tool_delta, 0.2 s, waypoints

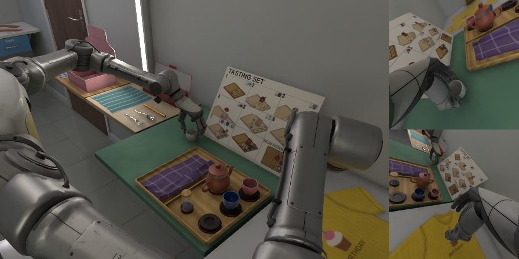R 243 488 530, 0 100 2, 8 -2 100, 60, tips 12 13 134, 26 88 136, 7 89 135, -11 43 71. L -25 660 1059, 2 100 -1, -91 2 42, 41, tips 14 -20 134, 26 -78 135, 7 -78 135, -11 -43 66. Base. Camera 698, -1 52 85, 100 2 0

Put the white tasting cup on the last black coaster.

R500500500t500500500i500500500m500500500r500500500 L501499498500500500485t500492499i499505499m500504499r500499497 B500500500
